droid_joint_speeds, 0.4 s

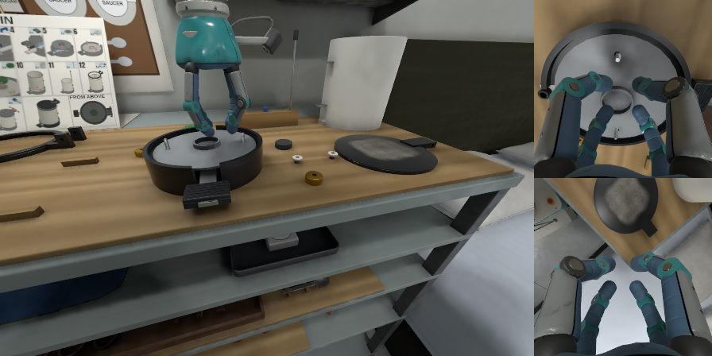R joints 137 77 -110 111 119 -79 122, 428 -268 283, 21 1 -98, 33 -94 7, 26, tips 0 -20 123, 20 0 124, 0 20 123, -20 0 123. L joints 105 37 -96 92 -72 71 -47, 463 74 81, 0 -1 -100, -47 -89 1, 32, tips 0 22 123, 23 0 123, 0 -24 123, -24 0 123. Torso joints 410. Base. Head 0 32. Camera 167 0 165, 85 0 -52, 0 -100 0

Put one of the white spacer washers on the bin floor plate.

[0.00, 0.00, 0.00, 0.00, 0.00, 0.01, 0.00, 0.80, 0.000, 0.000, 0.000, 0.000, 0.000, 0.000, 0.000, 0.000, 0.000, 0.000, 0.000, 0.000, 0.10, -0.63, 0.07, -0.61, 0.14, 0.10, 0.01, 0.90, 0.000, -0.020, -0.011, -0.028, 0.000, -0.016, 0.000, 0.026, -0.013, 0.026, 0.000, -0.013, 0.003, 0.000, 0.000, 0.000, 0.00, 0.00]
